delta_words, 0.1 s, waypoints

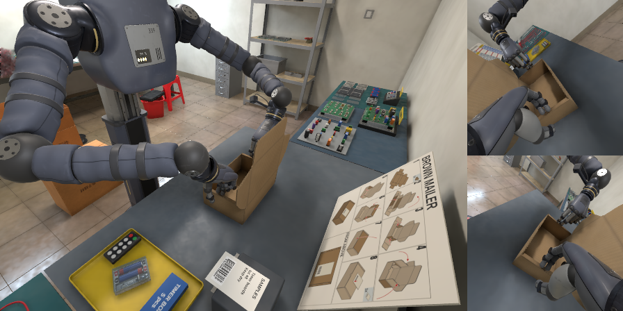R -25 468 460, 1 100 -1, 55 0 83, 25, tips 15 24 124, 23 64 123, 6 65 124, -10 40 66, -22 39 60. L 116 469 674, 1 100 -1, 55 0 83, 26, tips 15 -25 125, 23 -64 123, 6 -66 124, -10 -40 66, -22 -39 60. Base. Camera 557, 3 58 82, 100 -5 0

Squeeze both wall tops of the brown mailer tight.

R left 2 down 24 near 6 tipnear 1 tipleft 2 open 10t500500500i502512504m501509503r500500500l500500500 L right 3 down 22 away 5 tipaway 3 cw 1 tipright 1 open 8t500500500i501491504m500494503r500500500l500500500 B500500500
